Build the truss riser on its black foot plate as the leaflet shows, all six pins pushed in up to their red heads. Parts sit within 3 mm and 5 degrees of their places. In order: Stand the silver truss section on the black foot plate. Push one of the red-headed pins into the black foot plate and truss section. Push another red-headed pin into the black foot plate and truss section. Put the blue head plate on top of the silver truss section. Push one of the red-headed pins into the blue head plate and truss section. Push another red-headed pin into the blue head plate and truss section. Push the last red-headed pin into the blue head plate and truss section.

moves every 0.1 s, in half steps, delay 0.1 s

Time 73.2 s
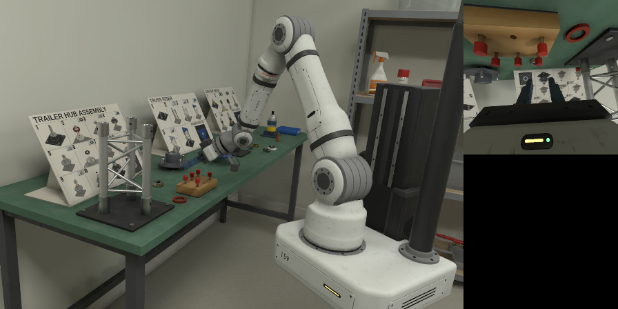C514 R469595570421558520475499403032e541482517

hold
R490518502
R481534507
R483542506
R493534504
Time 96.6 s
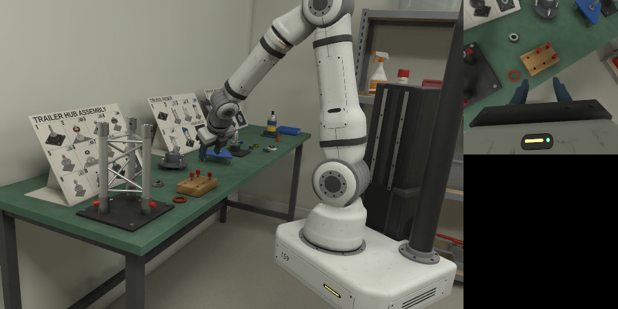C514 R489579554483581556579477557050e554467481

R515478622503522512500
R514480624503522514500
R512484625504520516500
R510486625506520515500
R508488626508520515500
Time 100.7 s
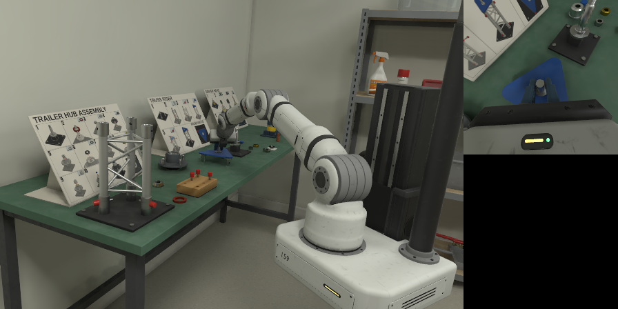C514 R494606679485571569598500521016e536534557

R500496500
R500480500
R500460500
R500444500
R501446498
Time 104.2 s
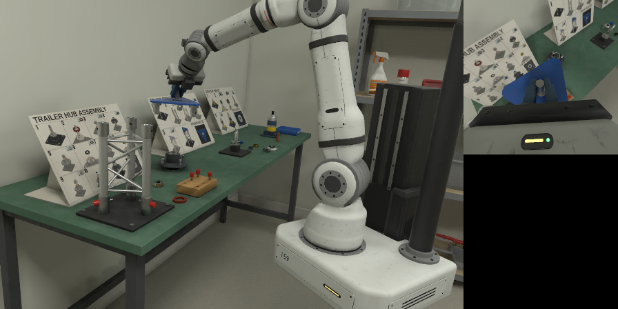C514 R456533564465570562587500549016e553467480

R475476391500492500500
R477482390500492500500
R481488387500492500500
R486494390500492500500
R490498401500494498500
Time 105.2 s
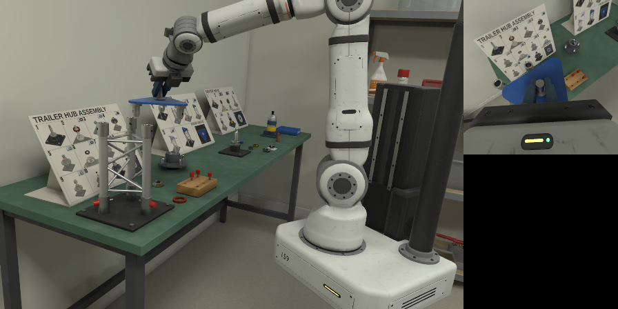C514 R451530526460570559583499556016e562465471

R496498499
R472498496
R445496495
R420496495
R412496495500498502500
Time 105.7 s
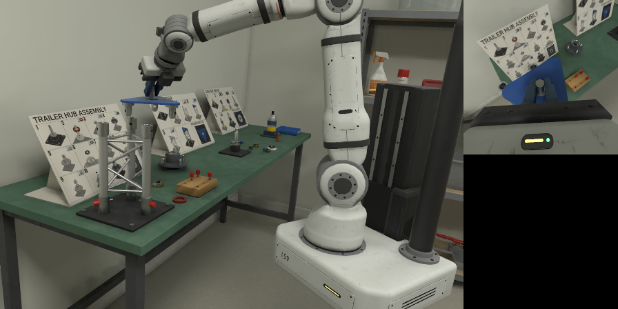C514 R443530525461570559583499556016e557465471

R423502496
R441508496
R468514497500500502500
R487518499
R500520498
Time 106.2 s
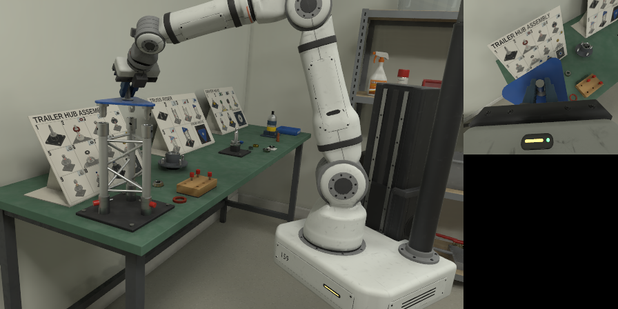C514 R428533524459570559582500557016e541469474

R502518500
R502520500
R500520500
R500522500
R502526500
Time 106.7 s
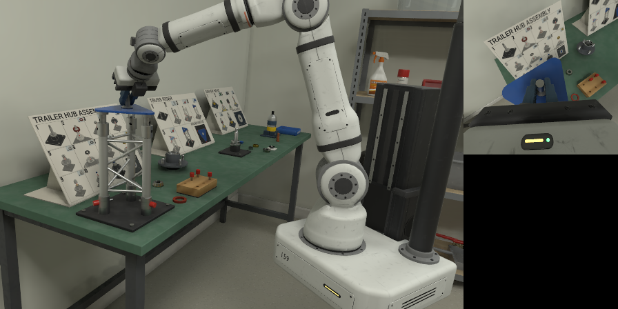C514 R428538524459570559582500557016e540470474

R502530500
R500530500
R500518500
hold
hold
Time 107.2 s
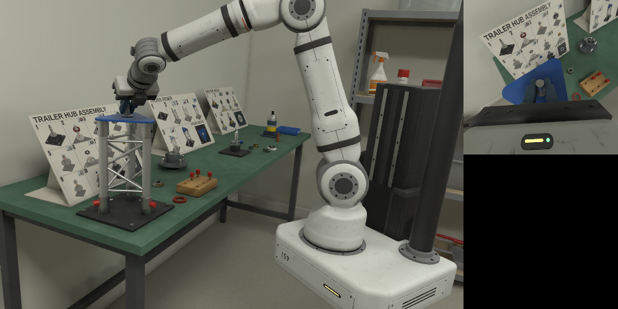C514 R428543524459570559582500557016e538470474

R500506500500500498520
hold
hold
hold
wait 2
R501496498
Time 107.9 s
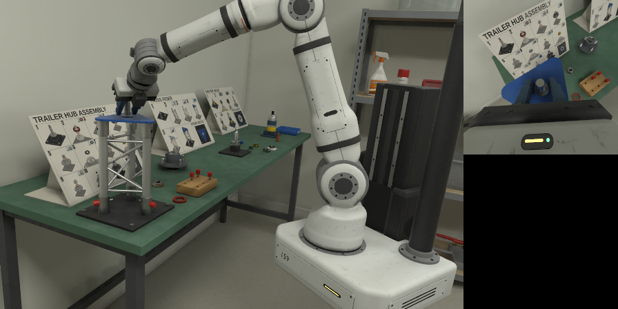C514 R428544524460570559582499557036e538470474

R508476490
R516454480499502502496
R525436475493506504500
R534436479485512506500
R545444499477518508500
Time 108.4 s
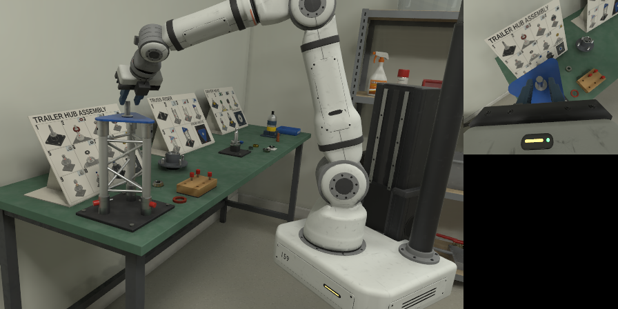C514 R432535520460571558584502555032e543469473

R556458519474522511500
R560476535470524511500
R559492541470524511500
R555506546470524511500
R551514547470524511500
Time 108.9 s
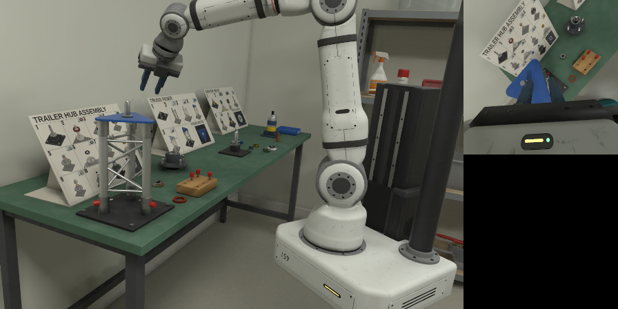C514 R447528528463581546592524532032e556466473

R544520547470524511500
R542526547472524511500
R538530546472524511500
R536534545472526511500
R533536543470526511500
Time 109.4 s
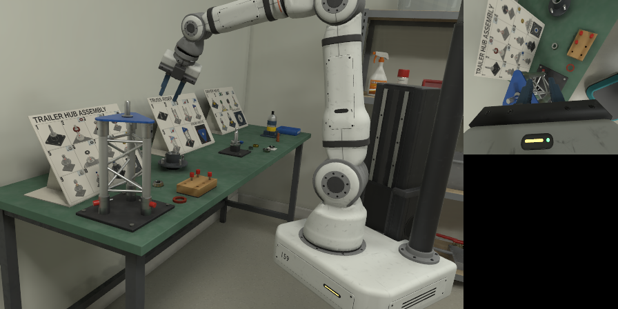C514 R457534540463587531592538503032e558465476

R531538542470524511500
R529538542472524511500
R526542541472526511500
R524544539472526511500
R522544540472526511500
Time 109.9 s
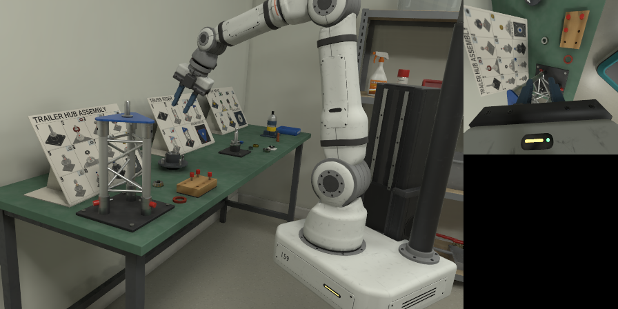C514 R465545550459590517585544472032e556466482

R522544540472526511500
R522546538472524513500
R520548538472524513500
R518548539472526511500
R515550537471526509500
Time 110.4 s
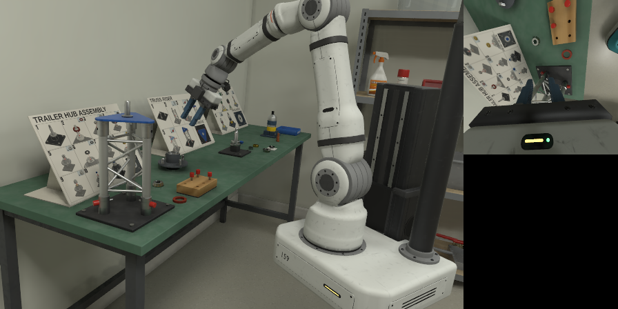C514 R470557560452588504571541443032e552469492

R515550537472526511500
R515552537472526511500
R515554537472526511500
R511556536472526511500
R511558536472526511500
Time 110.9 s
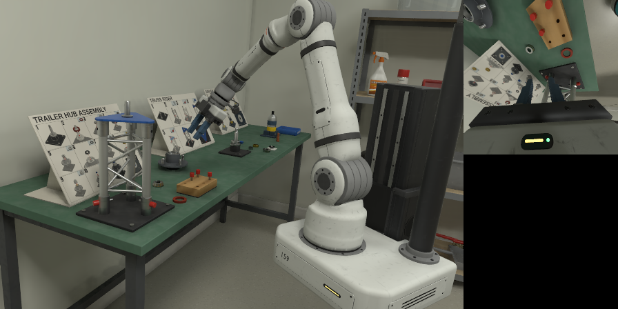C514 R473570569444583494551529419032e549474505

R509562537471526509500
R507564535469524510500
R502568534470524511500
R502570533472526511500
R496568526473524509500
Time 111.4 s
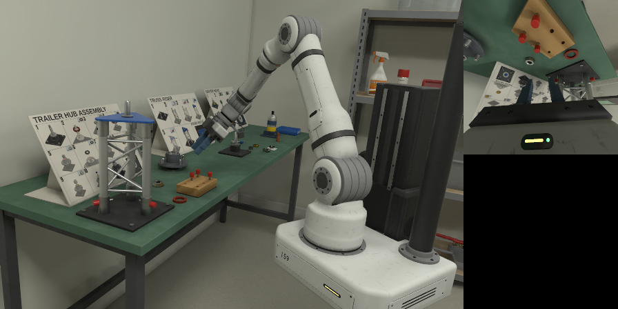C514 R475587578435575487530510405032e545484522

R490562517477520508500
R490540509487512505500
hold
hold
R502498500500500500500
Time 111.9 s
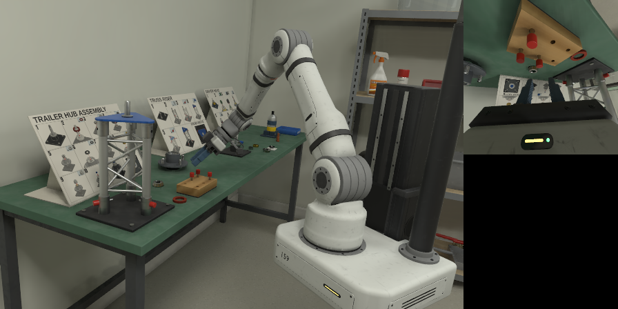C514 R473595581431571486520500402032e543490528

R498504500
R489518498
R481534496
R483540498
R491536498
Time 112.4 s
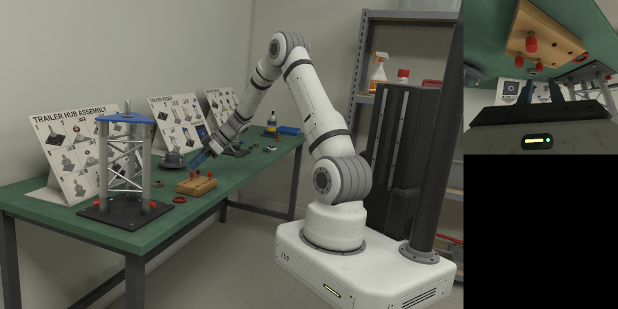C514 R470601580431571486520500402032e540493531

R500530498
R500528500
R500518500
hold
hold
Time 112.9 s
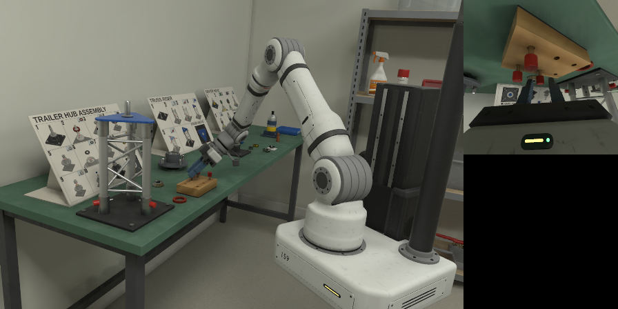C514 R470607580431571486520500402032e539496533

R500498500500500500468
hold
hold
hold
hold
hold
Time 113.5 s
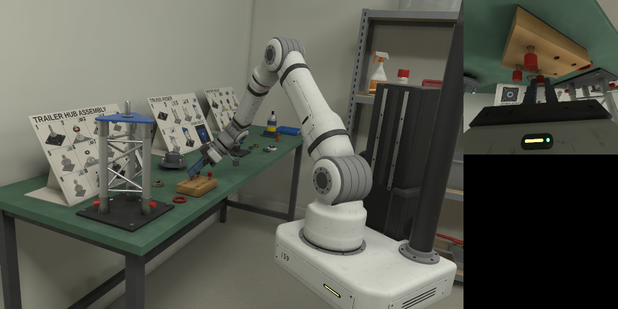C514 R470606580431571486520500402014e539496533

R500496500
R500480500
R500460500
R502450500
R502450500
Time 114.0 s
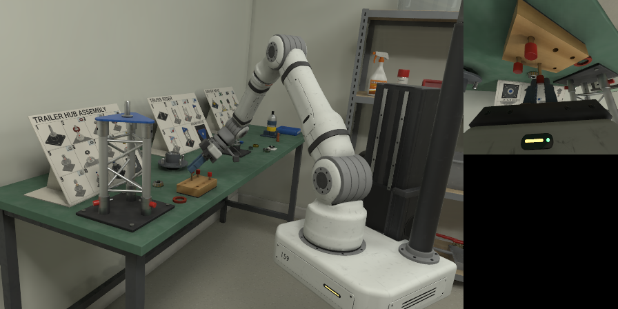C514 R470601580431571486520500402014e540494531

R500468500
hold
hold
hold
R498476499489508498500
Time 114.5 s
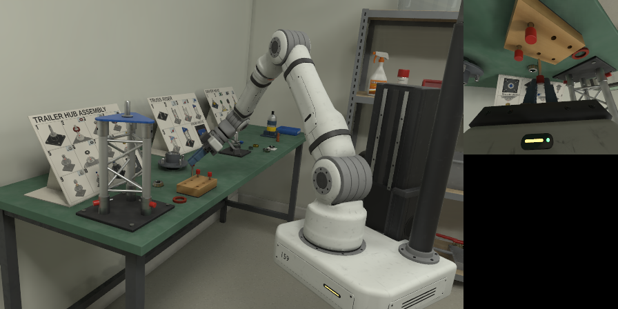C514 R470596580431571486520500402014e541490528

R492454500478514495500
R484440502469516493500
R478442503466516494500
R472448503465514492500
R469452501465512492500
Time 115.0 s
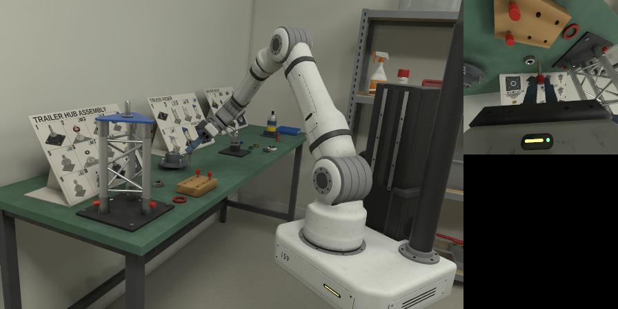C514 R466583581432570477507475403014e541489526

R465456500465510490500
R463460501463510491500
R461462501463508491500
R461466499463508491500
R458466498463508491500
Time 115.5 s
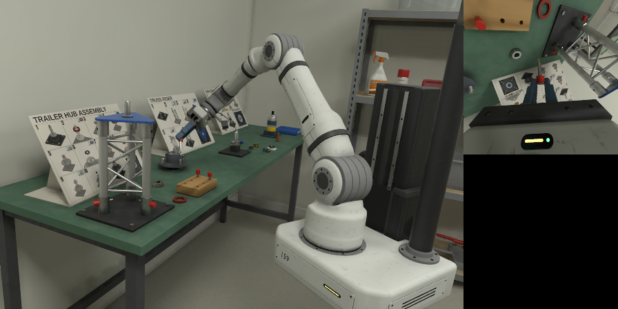C514 R457573581436566460495445416014e536495531

R458468496463506491500
R458468496463506491500
R457470494463506491500
R457470492463506491500
R456474490465504490500
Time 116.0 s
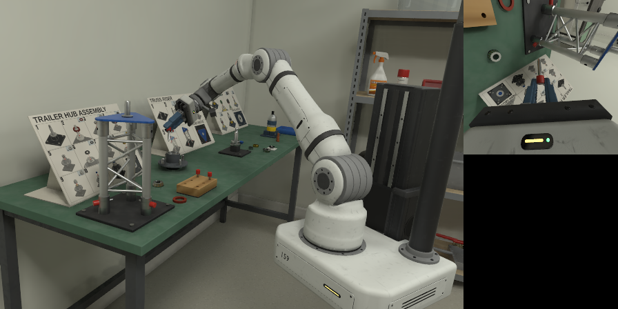C514 R446565580440557444484422439014e529506537

R455474486464506488500
R453474485464506486500
R452474481464508486500
R451478477466508486500
R453478468465508484500
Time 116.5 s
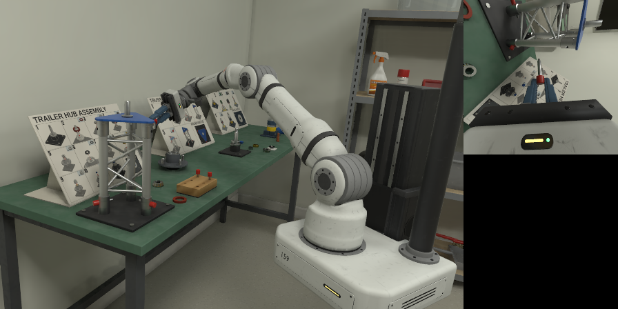C514 R435559576442546432472411464014e522516540

R456480461467508481500
R460488452468508479500
R468492446472508478500
R480498445477508481500
R492502450484506485500
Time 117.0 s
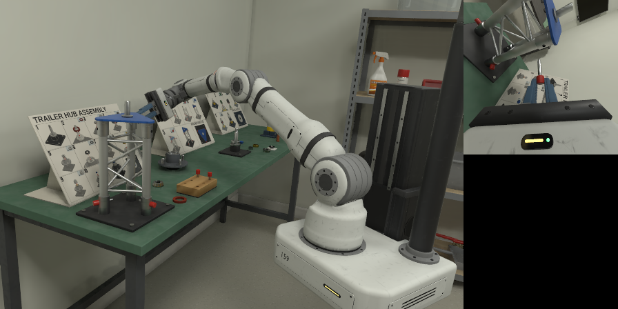C514 R425556564444536425453412493014e515518537

R501502469492502492500
R501500487
hold
hold
R499498496
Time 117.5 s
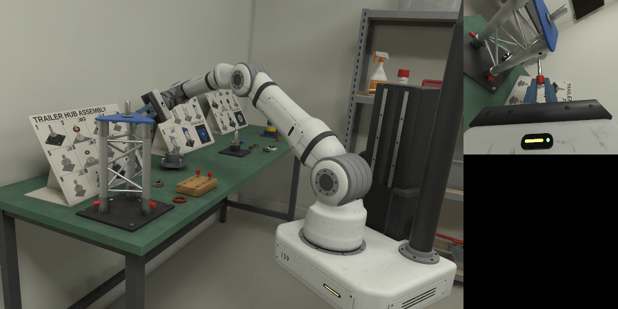C514 R425556559445535424450413496014e516514535

R496498493
R495498489
R497498486
R500498484498502500500
R502498483
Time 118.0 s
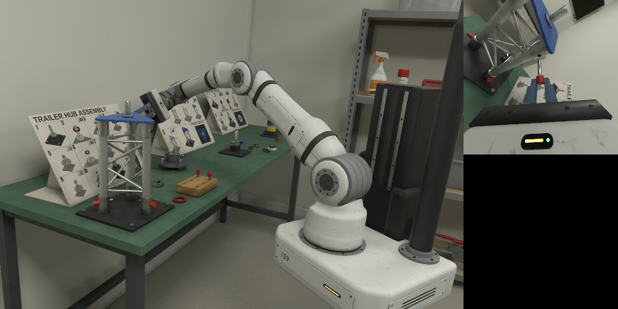C514 R424556557445535424450413497014e516512533

R502498481500500500500
R500498484
R501498487
hold
hold
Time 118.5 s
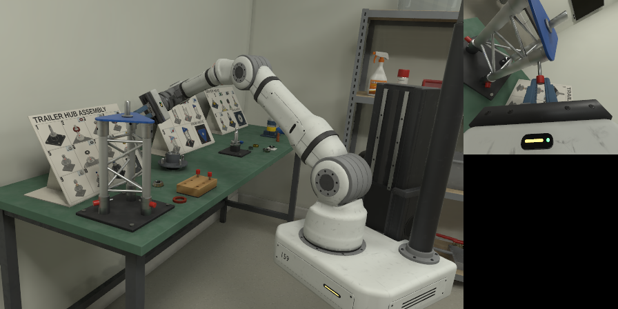C514 R424556553445535424450413497014e516509531

hold
R501500487
R502500473
R502498465
R502498467
R502500475
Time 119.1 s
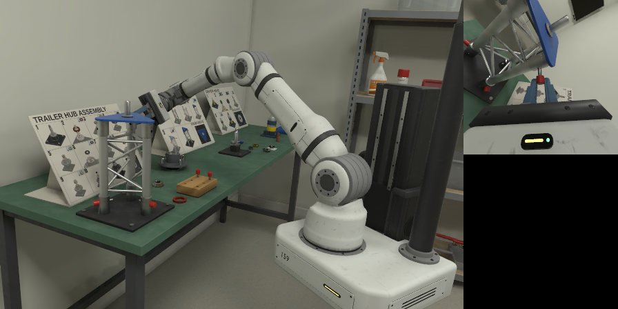C514 R425555548444535425450413497014e517504527

R502500483
hold
R501500498500500500514
R500500500500500500512
hold
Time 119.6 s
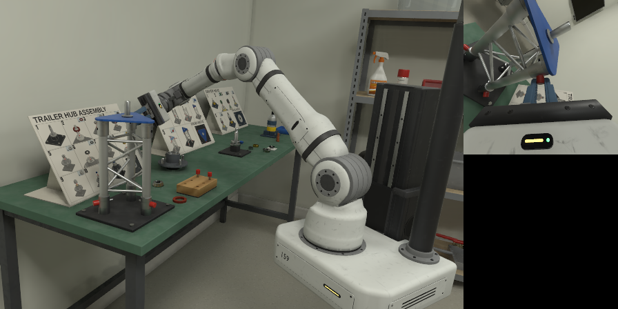C514 R425556545444535424450413497020e517503526

hold
R501498504500500500506
R508494525502500500500
R516492548506502501500
R524494564517504504500
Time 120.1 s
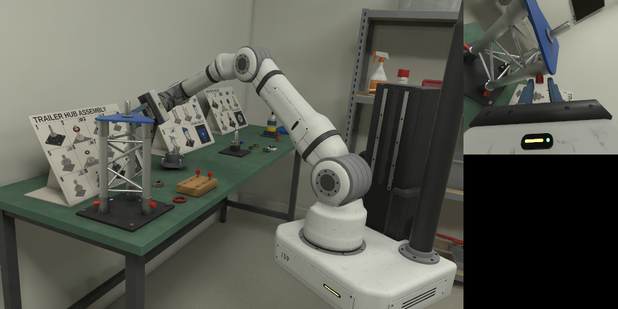C514 R426555548445536425450414496032e518504528

R533500566529506509500
R541504560535508510500
R550510554537508509500
R552514545539508509500
R553518539540508511500
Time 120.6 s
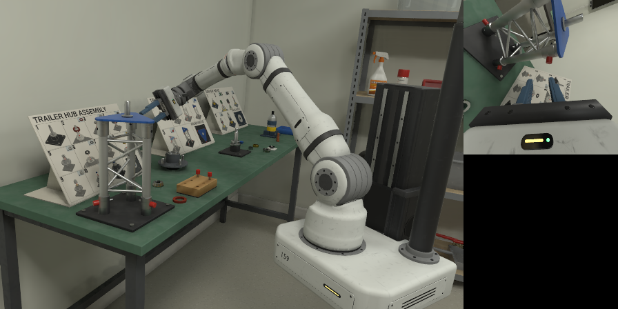C514 R436556563437549440456414475032e527497528

R554520534538506511500
R553520532537504509500
R553522530539504509500
R552524527539504509500
R553526524539504507500
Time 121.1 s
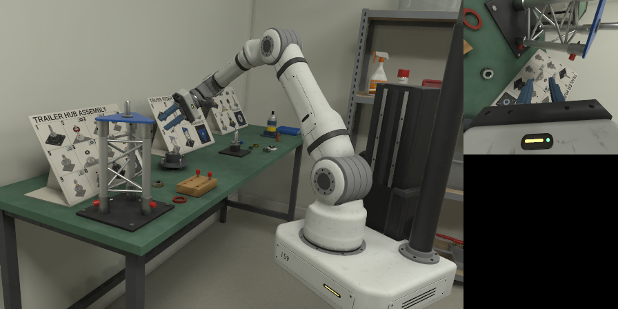C514 R449561572429560462462423449032e537487522

R552528527539504507500
R551530525540502505500
R553532524540502505500
R551532523540502505500
R551536523540502503500
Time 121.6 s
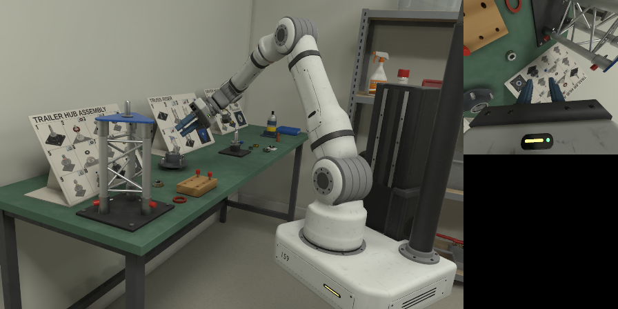C514 R461568577425564483465440428032e544482518

R549538523540502503500
R547542526539502501500
R545546526539502501500
R542550527539502501500
R533558527539504501500
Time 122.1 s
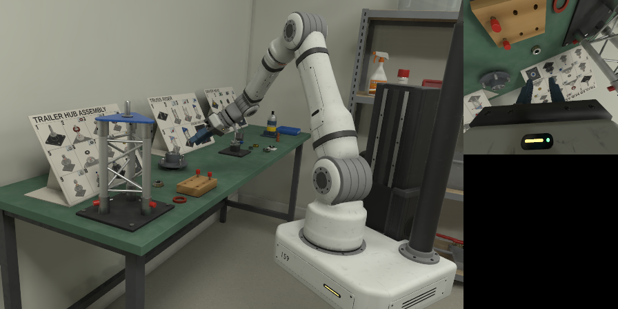C514 R474578584423564506465467412032e549480516

R525562527539504499500
R510564524536504497500
R499558521533504498500
R493538512520502499500
R497514505510502500500
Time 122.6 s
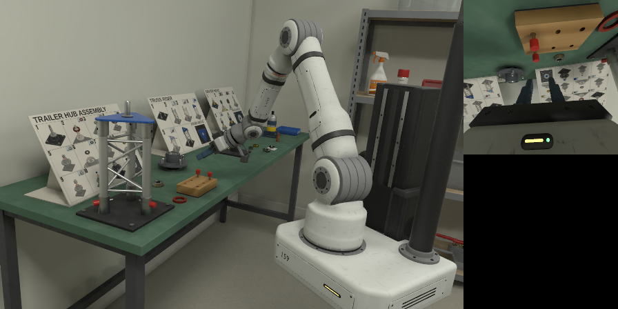C514 R478595590424558530462498407032e546485524

hold
hold
R489516505
R480532509
R482540509
